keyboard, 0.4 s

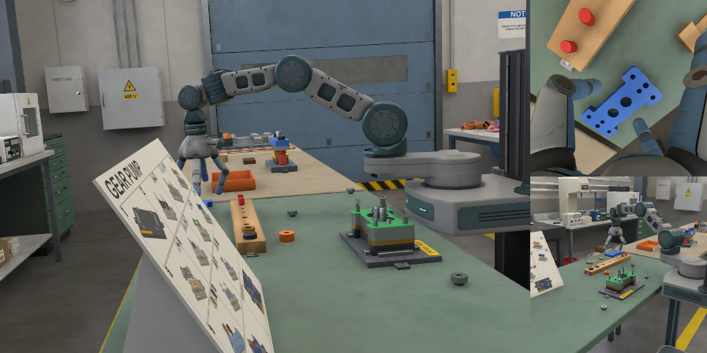R -196 263 1465, 1 100 0, -100 1 -3, 74, tips 0 -46 158, 124 0 138, 0 46 158, -124 0 138. Base. Camera 1177, -1 16 99, 100 6 0

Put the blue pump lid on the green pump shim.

> a16 f11 w17 x1
